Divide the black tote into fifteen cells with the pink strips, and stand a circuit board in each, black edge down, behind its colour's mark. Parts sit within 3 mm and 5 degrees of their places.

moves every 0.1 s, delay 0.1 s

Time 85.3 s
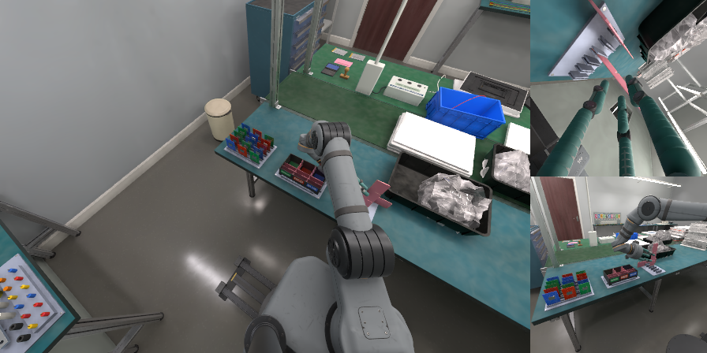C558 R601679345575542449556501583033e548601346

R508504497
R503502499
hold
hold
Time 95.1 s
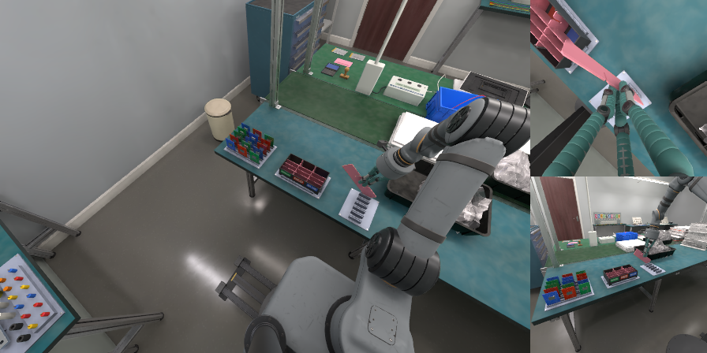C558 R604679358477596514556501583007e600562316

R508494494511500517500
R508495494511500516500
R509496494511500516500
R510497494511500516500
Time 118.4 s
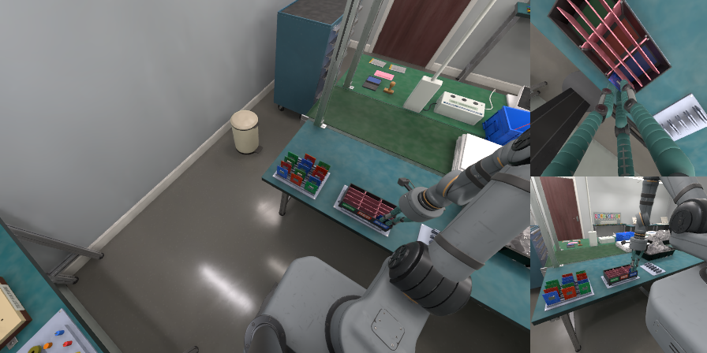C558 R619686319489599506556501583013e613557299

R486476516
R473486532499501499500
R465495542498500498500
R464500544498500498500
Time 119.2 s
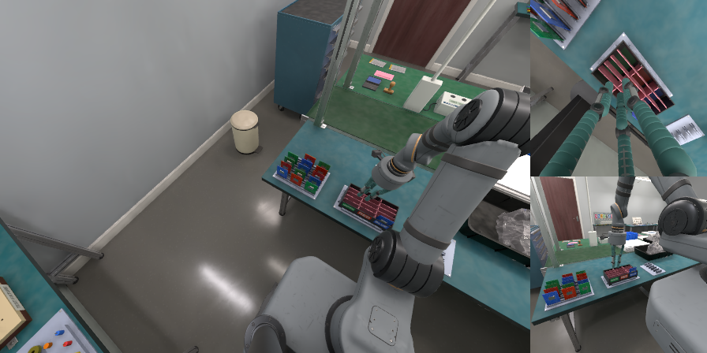C558 R596677347493600503556502583022e587555315

R464501542500500499500
R465501542500500498500
R465501543500500498500
R465501543
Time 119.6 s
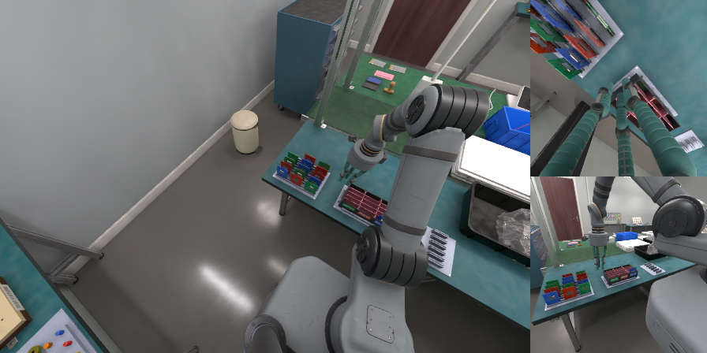C558 R581677365496600501556501583022e574561325

R465500542500500499500
R465500542500500498500
R465501543500500498500
R466502542500500499500
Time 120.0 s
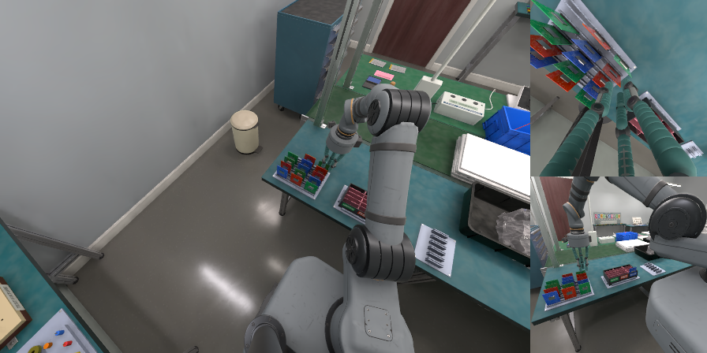C558 R568677380498600500556501583022e565568333

R471504536500499499500
R478506528
R488504516
hold
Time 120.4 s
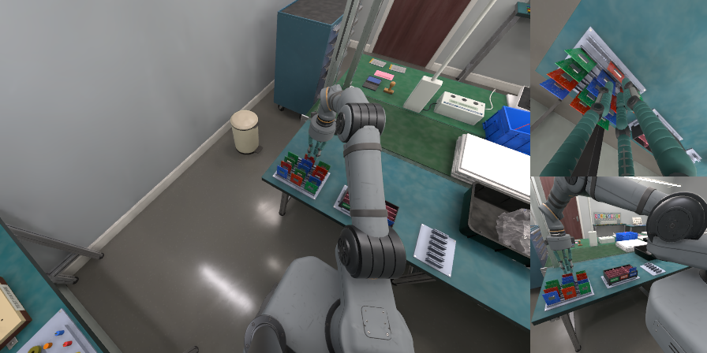C558 R554680396500600498556502583022e555585342

R501499502501501500500
hold
hold
hold
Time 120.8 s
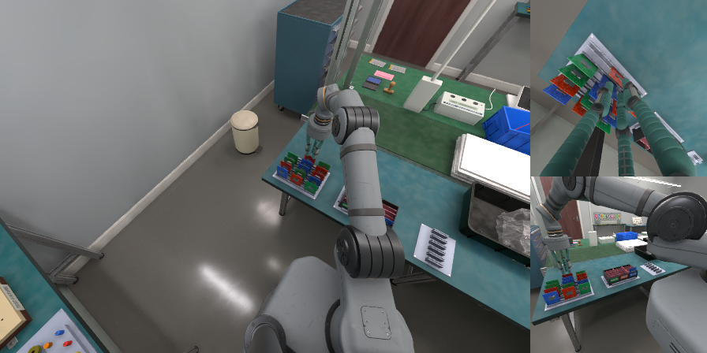C558 R554680397500600499557501582022e555585342

hold
R500507500500499500500
R500514500
R499516500
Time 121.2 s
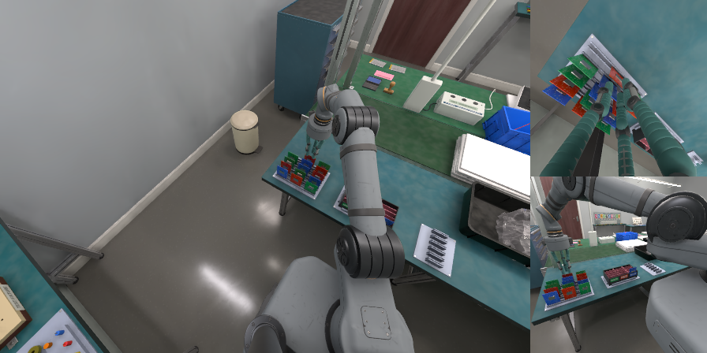C558 R554682397500600499556501583022e555586343

R500513500501500500478
R500508500
R500505500500500500500
R500503500
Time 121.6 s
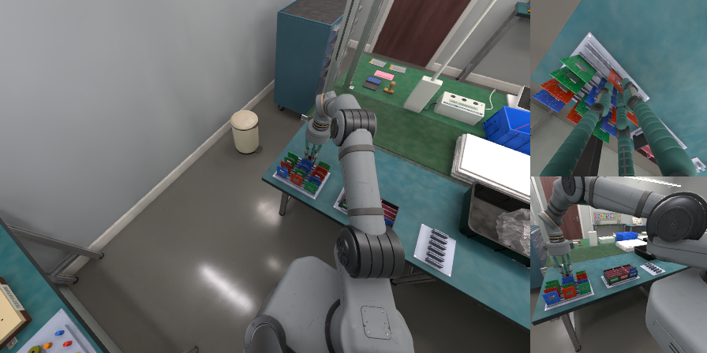C558 R554686397500600500556500583022e555588343

hold
hold
hold
hold
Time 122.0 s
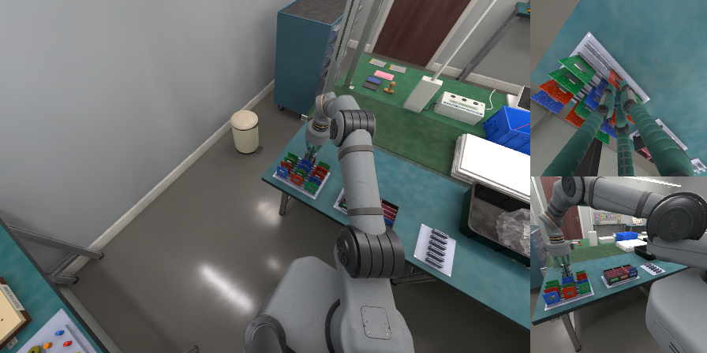C558 R554687397500600499556501583007e555588344

hold
hold
hold
R500485500
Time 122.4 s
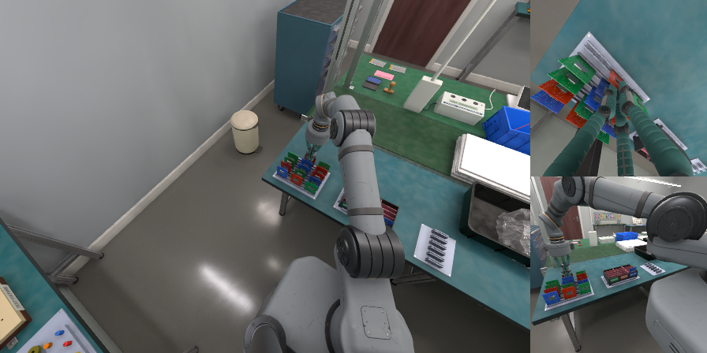C558 R554687397500600499556501583005e555588343

R500469500
R500454499
R502450496
R512457484
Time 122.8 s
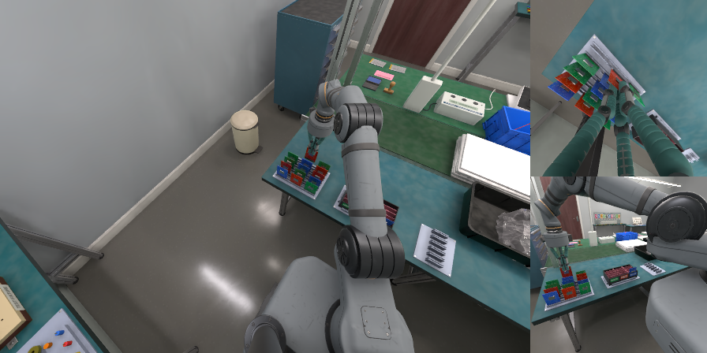C558 R554670396500600500556500583005e555579340

R523471469
R530485458
R533495454
R534500454
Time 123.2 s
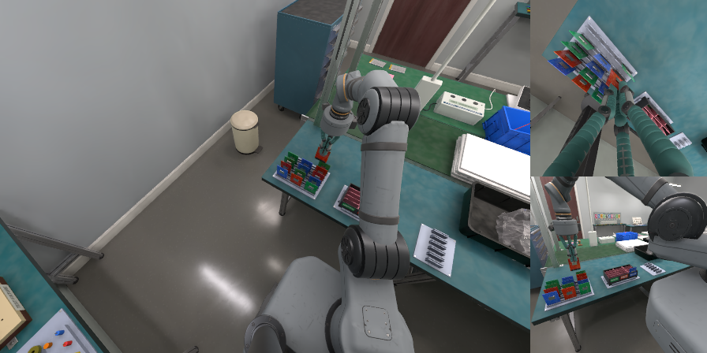C558 R564662383500600500556500583005e560565331

R534501454
R534501454
R534500454
R533500454
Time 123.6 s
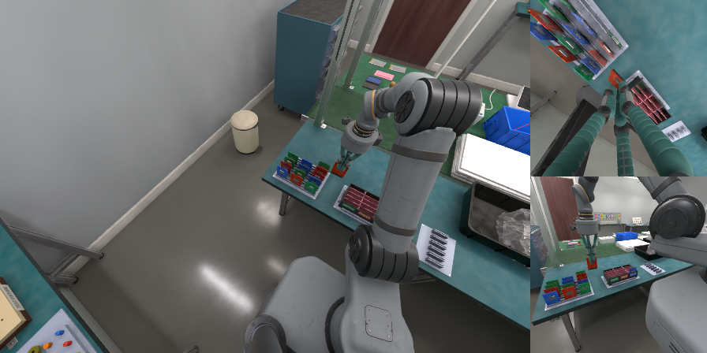C558 R579662364500600500556500583005e570553318

R534500454
R534500455e523488472
R534501455e524490472
R533506455
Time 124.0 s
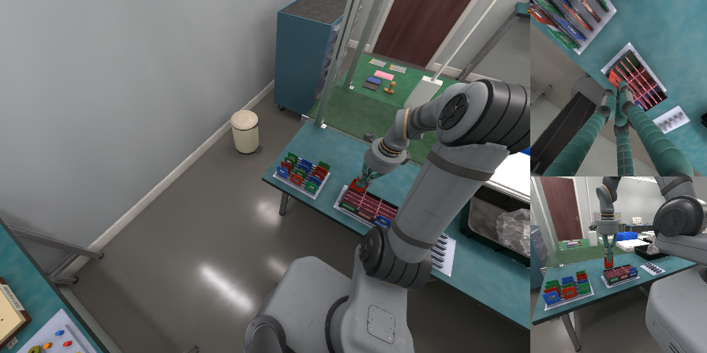C558 R594662344500600500556500583005e579547305

R530511459
R521519472
R510523486
R504516495
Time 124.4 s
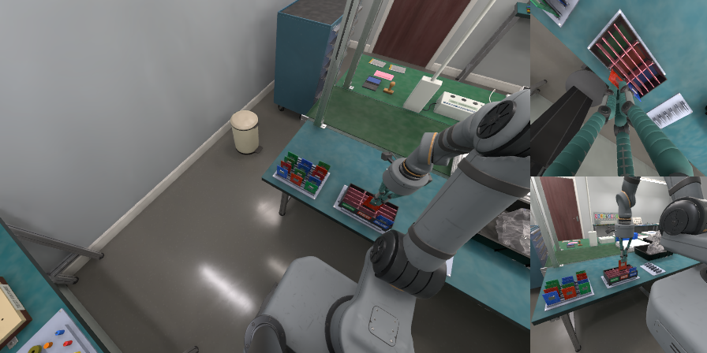C558 R604668330499600500556501583005e588545298

R501505499
hold
hold
hold
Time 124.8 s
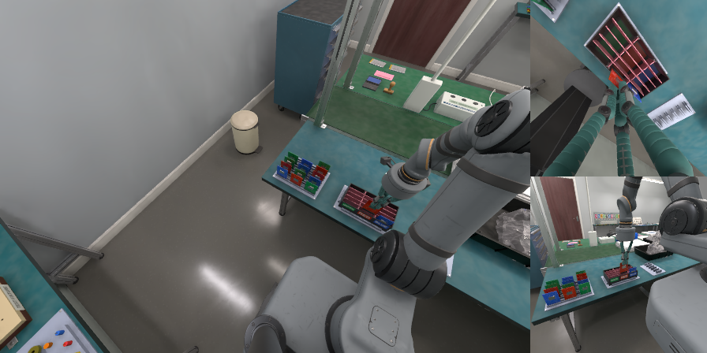C558 R605670329500600499556501583005e590547300

hold
R499500501
hold
hold
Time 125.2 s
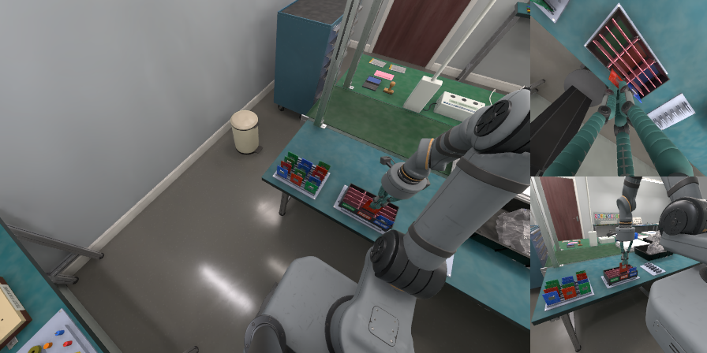C558 R605670329500600499556501583005e590547300

hold
R500510500
R499521500
R499526500
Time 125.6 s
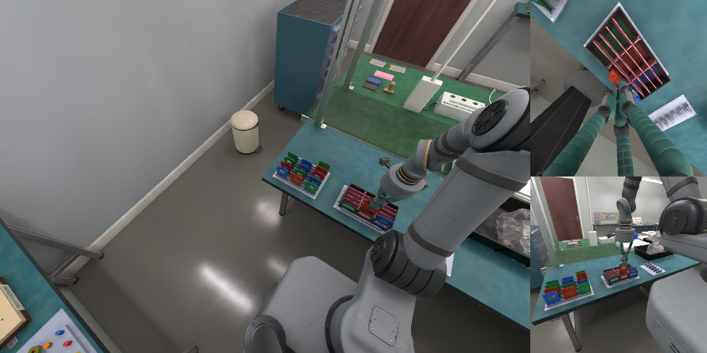C558 R605673329499600499556501583005e591548302

R500524500
R500518499
R500513499
R500508500
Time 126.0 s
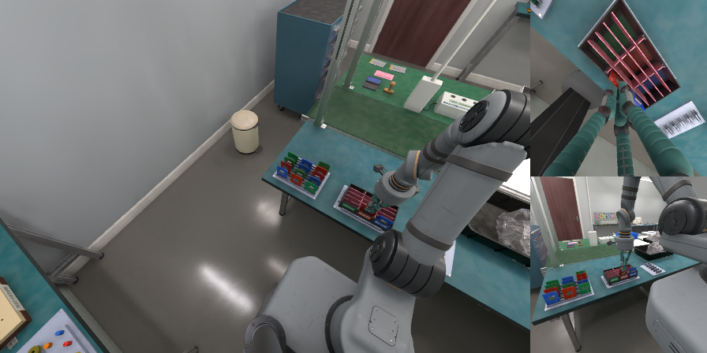C558 R604683329499600499556501583005e594553309

R500505500
hold
R500500500501500500510
R500500500500500500507
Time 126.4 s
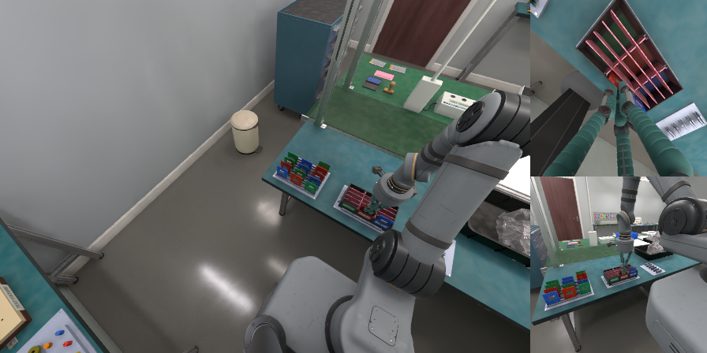C558 R604685329500600499556501583006e595555311

hold
hold
hold
hold
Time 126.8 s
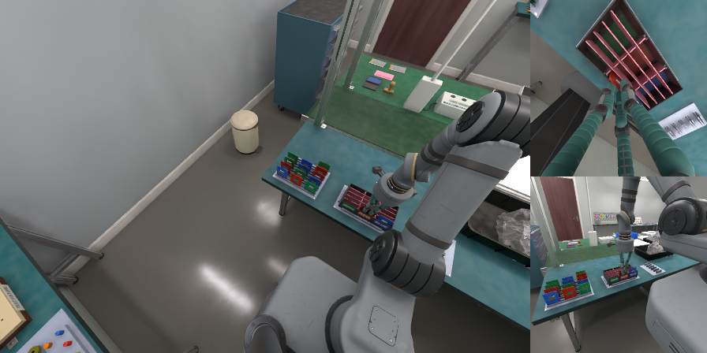C558 R604685329500600499556501583013e595555311

hold
hold
R500500499
hold
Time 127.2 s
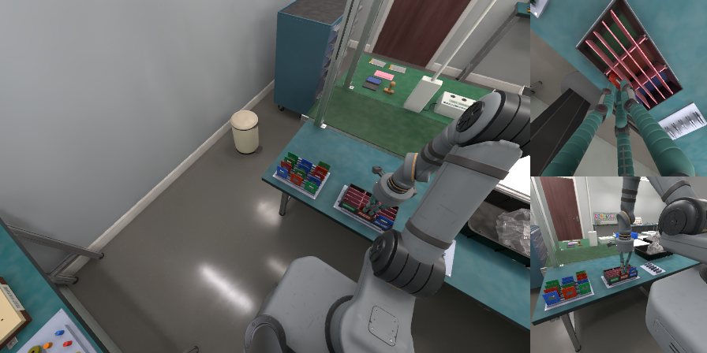C558 R604685329500600499556501583013e595555311

hold
hold
R500486501
R497473505500500500509
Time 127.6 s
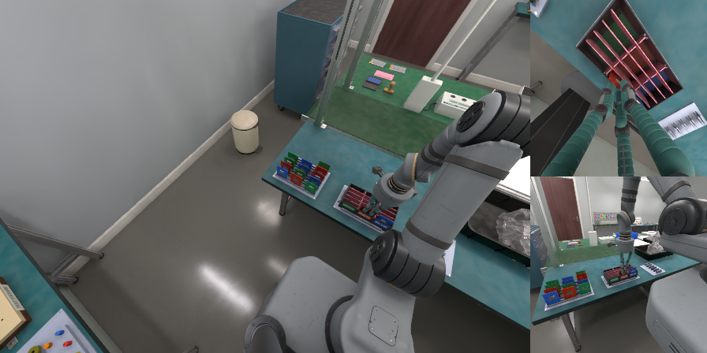C558 R604682328500600499556501583013e594554309

R487476521
R477488537500500500500
R471497548
R470501549
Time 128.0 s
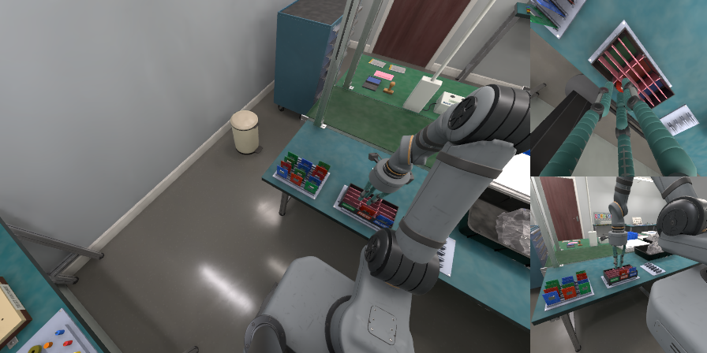C558 R596676342500600499556501583022e585552312

R471502548
R471502547
R471502548
R471502548
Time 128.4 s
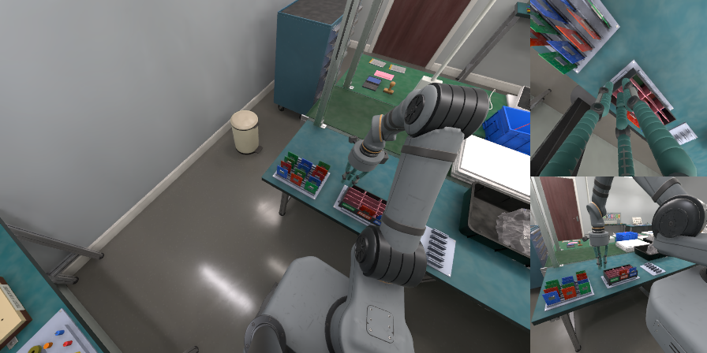C558 R585677360500600499556501583022e578558321

R471502548
R472503547
R476505541
R482507531
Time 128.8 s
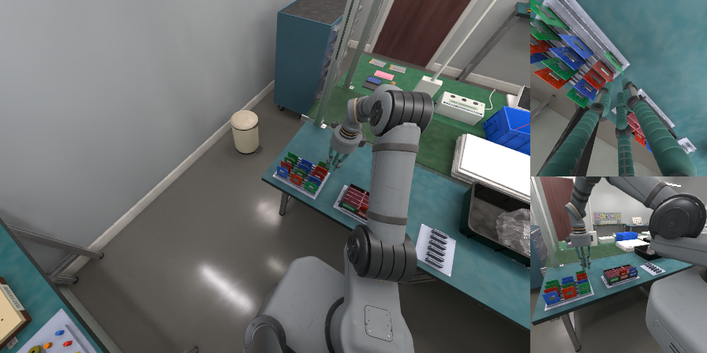C558 R572678382500600498556501583022e567571334

R491505517
R498501506
hold
hold
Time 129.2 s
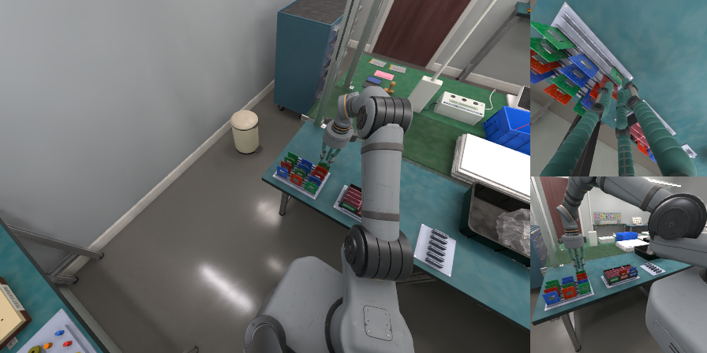C558 R569679386500600499556501583022e565574337

R501508501
R501515501
R501516500
R501512500500500500478
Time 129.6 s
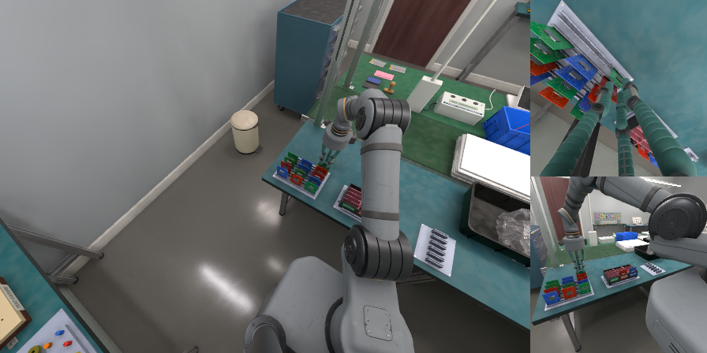C558 R570684386500600499556501583022e566577338

R500508500
R500506500
hold
hold
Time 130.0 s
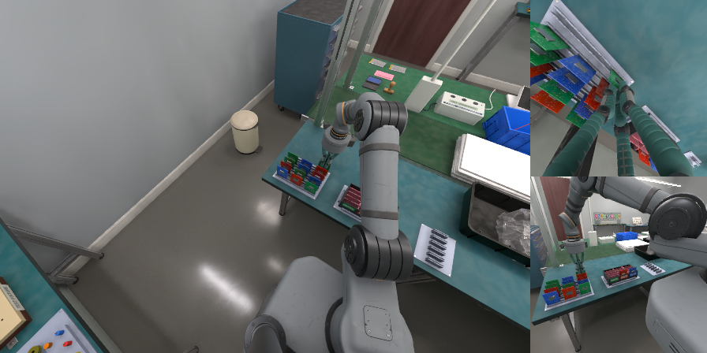C558 R570687386500600499556501583006e566578339

hold
R500487501
R500473500
R500459500
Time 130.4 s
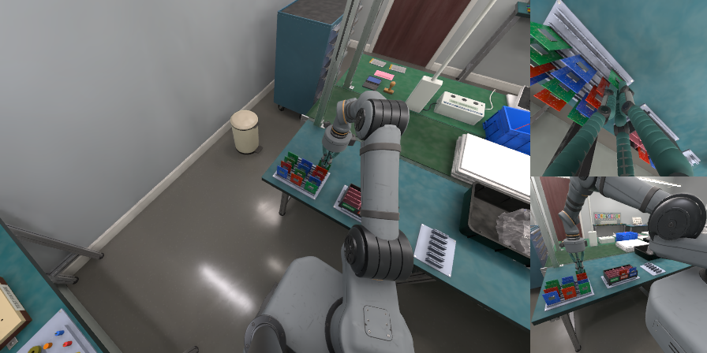C558 R570683386500600499556501583005e566577338

R501454497
R505456487
R511466474
R516480462
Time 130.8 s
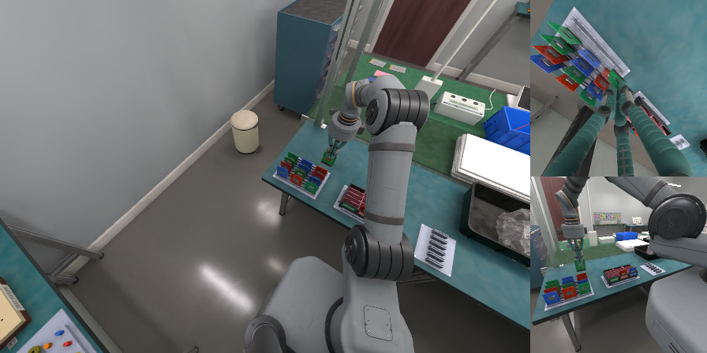C558 R571665383500600500556500583005e566566331

R520493455
R521499452
R521500452
R520500452
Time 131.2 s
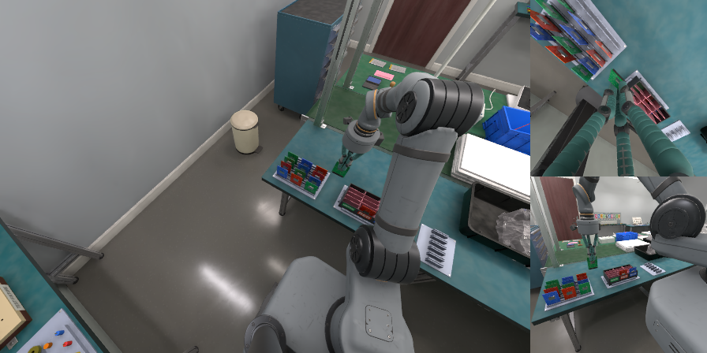C558 R579662364500600500556500583005e571554318

R520502452
R520507454
R518513458
R512519472
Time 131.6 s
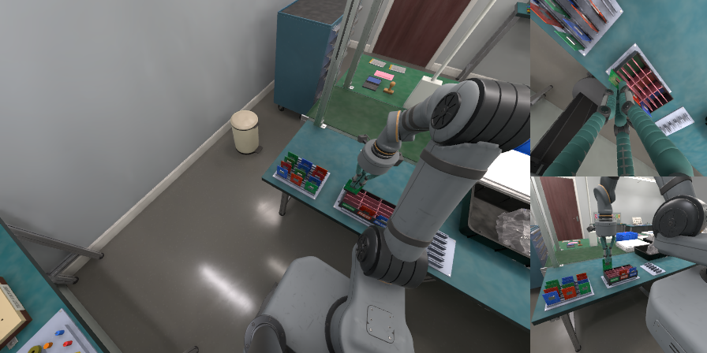C558 R588664344500600500556500583005e576547306

R506521486
R502515496
hold
hold
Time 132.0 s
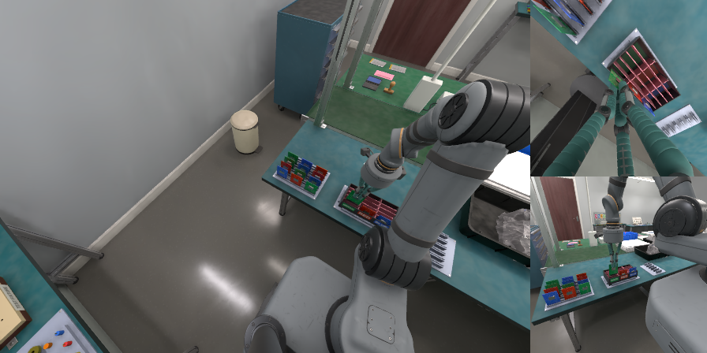C558 R591671338500600499556501583005e580548306

hold
R500511500
R500522500
R500528500
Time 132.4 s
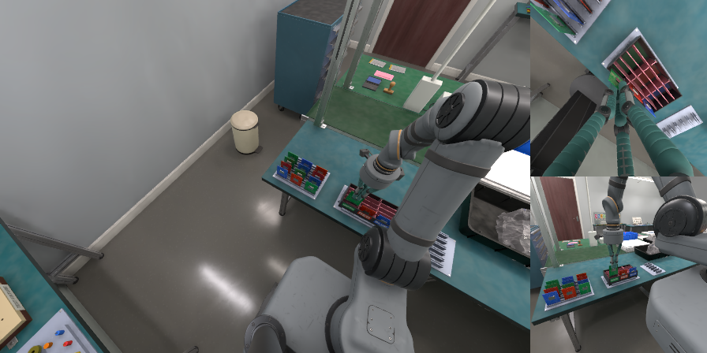C558 R591675338500600499556501583005e581550310

R500526500
R500520500
R500514500
R500509500
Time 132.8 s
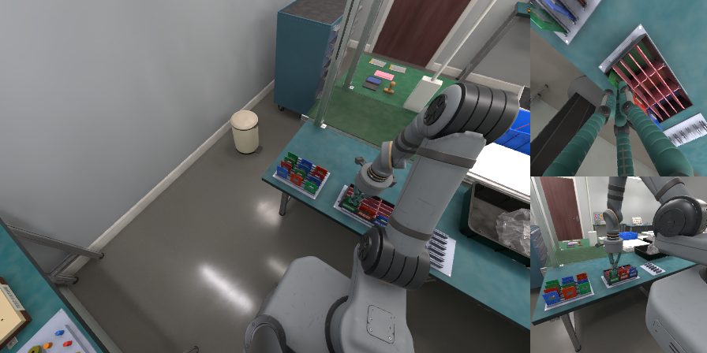C558 R590684338500600499556501583005e583556317

R500505501
R500502500
R500501500500500500510
R500500500500500500507
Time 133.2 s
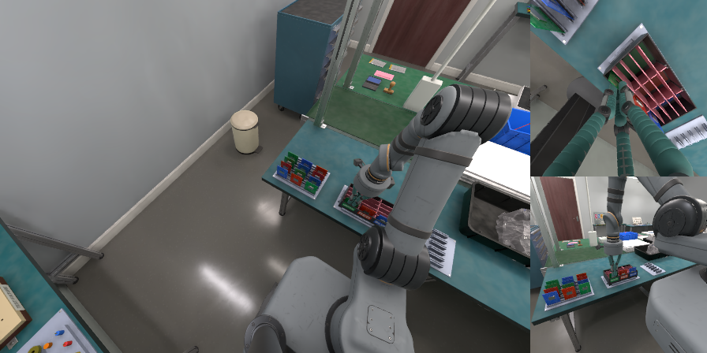C558 R591686338500600499556501583007e584557318

hold
hold
hold
hold
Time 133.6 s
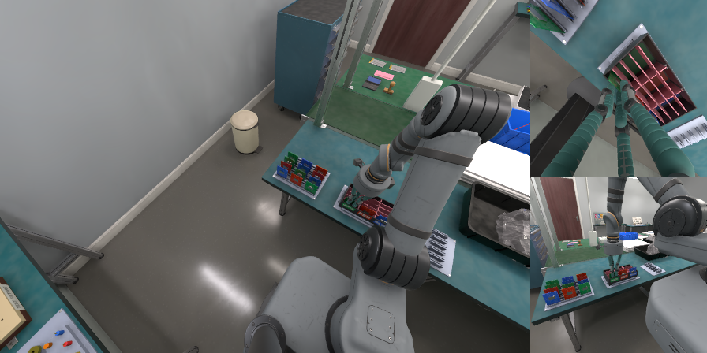C558 R591686338500600499556501583013e584557318

hold
hold
hold
hold
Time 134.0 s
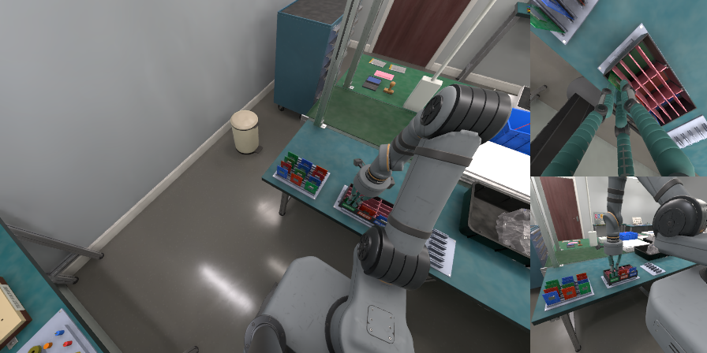C558 R591686338500600499556501583013e584557318

hold
hold
hold
R500498500
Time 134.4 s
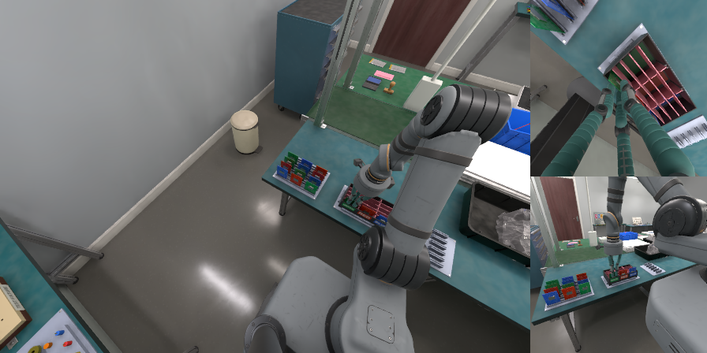C558 R591686338500600499556501583013e584557318

R500487500
R497477503500500500509
R486477515
R473485529
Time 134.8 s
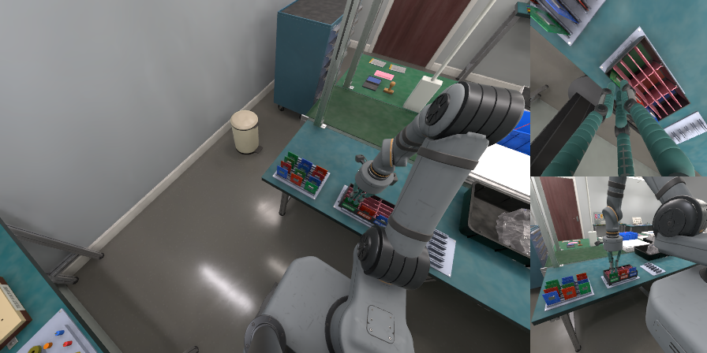C557 R588678341500600500556500583017e580552314

R466494537
R465499539
R465501538
R465501538
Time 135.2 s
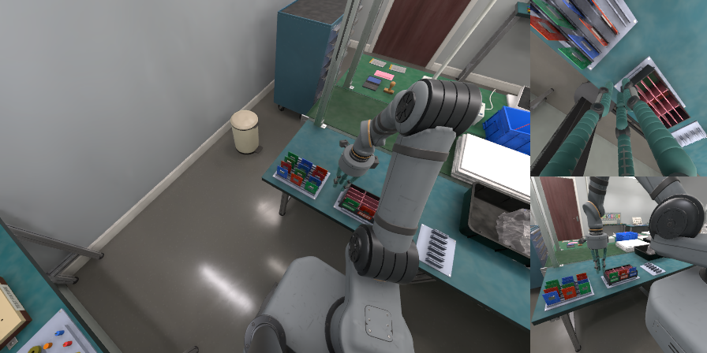C558 R574677357500600499556501583022e568556321

R465501539
R465501539
R465501539
R465501539
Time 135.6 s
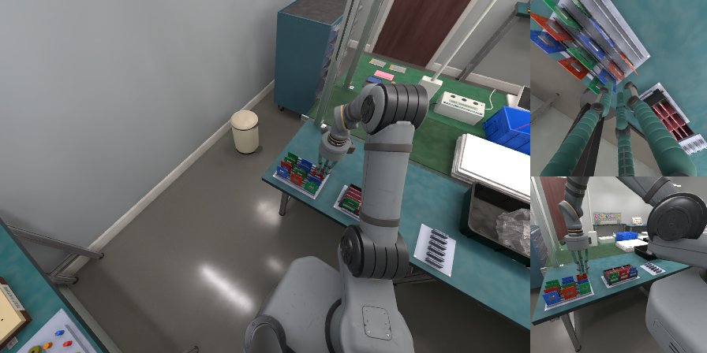C558 R559677373500600498556501583022e558564330

R465500539
R465500539
R465501539
R466502539
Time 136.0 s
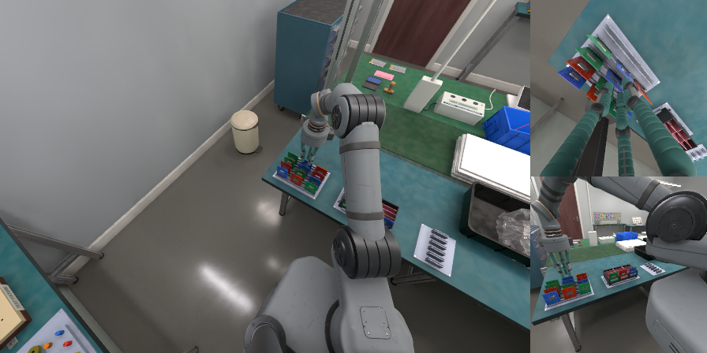C558 R545677387500600498556502583022e550573336

R472504533
R479506525
R489503515
hold
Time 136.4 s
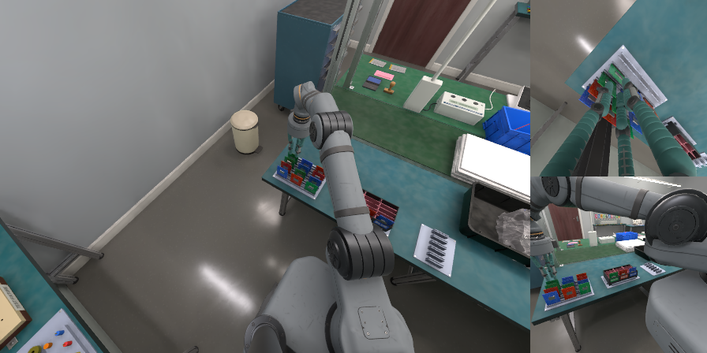C558 R534680399500600498556501583022e542590343

R501499503
hold
R500500501
R500501500
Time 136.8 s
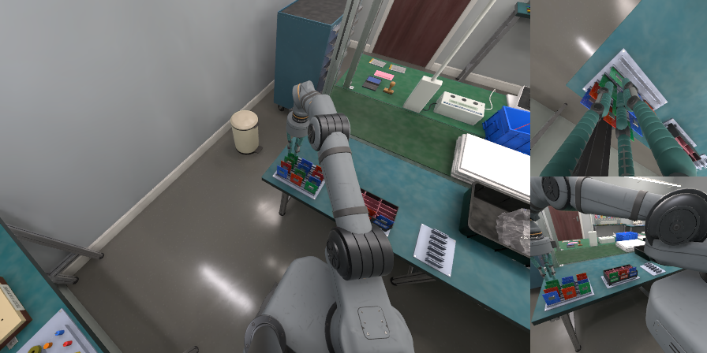C558 R534680400500600499556501583022e542592344

R500507500
R500514500
R500516501
R500513501500500500478
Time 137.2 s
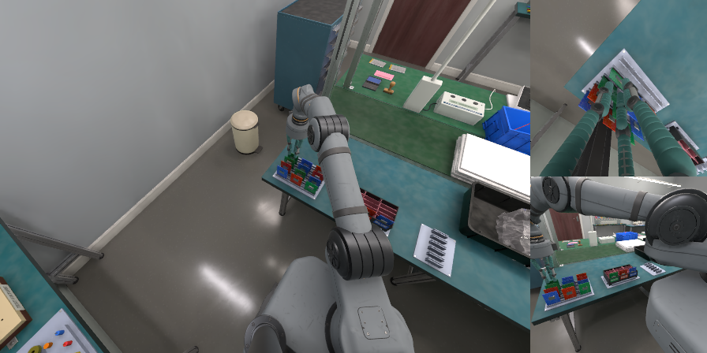C558 R534683400500600499556501583022e541593344

R500509500
R500506500
hold
hold
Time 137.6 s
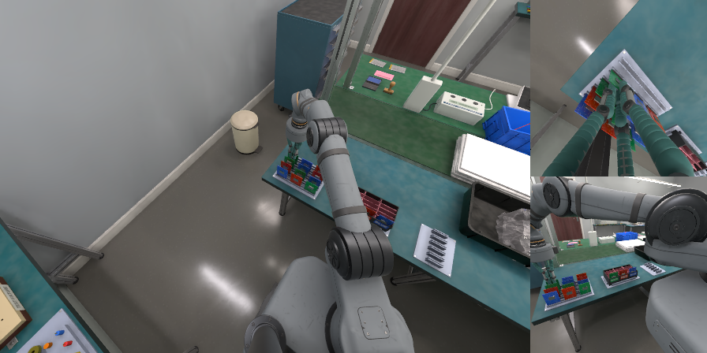C558 R534687400500600499556501583007e541596345

hold
hold
R500485500
R500469500
